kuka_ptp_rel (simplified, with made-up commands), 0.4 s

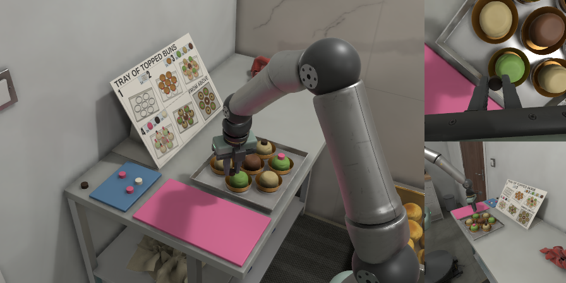R joints 10 25 -10 111 4 36 12, 512 -167 78, 12 -8 -99, -56 -83 0, 20. Torso joints 471. Base. Camera -30 603 863, 50 -63 -59, -78 -62 0

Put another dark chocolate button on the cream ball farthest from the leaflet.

PTP_REL {A1 10.32, A2 -3.13, A3 0.68, A4 5.22, A5 2.11, A6 -2.42, A7 -13.48}
GRIP(15.7)
